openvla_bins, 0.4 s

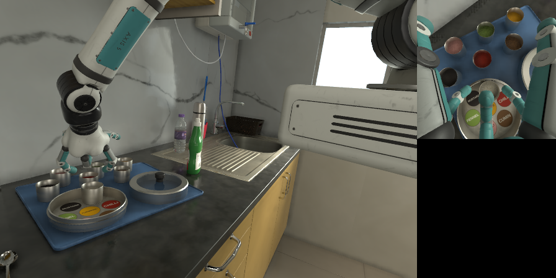R -331 72 671, -26 67 69, 73 61 -32, 104, tips 0 -118 127, 112 -36 130, 24 33 147, 12 -17 93, -39 -13 147. Base. Camera 1204, 9 -97 -22

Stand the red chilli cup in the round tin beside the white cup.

99 121 172 126 124 125 167 128 128 128 128 128 128 128 128 128 128 128 128 128 128 128 128 128 128
